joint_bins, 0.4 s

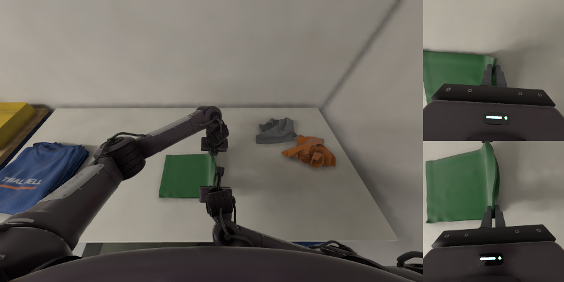R joints 8 21 -73 112 63 -71 13, 381 -6 868, 54 8 -84, 1 -100 -9, 6. L joints 62 4 -76 58 -76 -45 133, 563 -3 868, 26 9 -96, 1 -100 -9, 8. Torso joints 806. Base. Head 0 52. Camera 130 -1 1510, 61 0 -79, 0 -100 0

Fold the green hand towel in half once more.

127 128 129 128 127 128 128 12 128 128 128 128 128 128 128 10 128 128 128 128 128 128
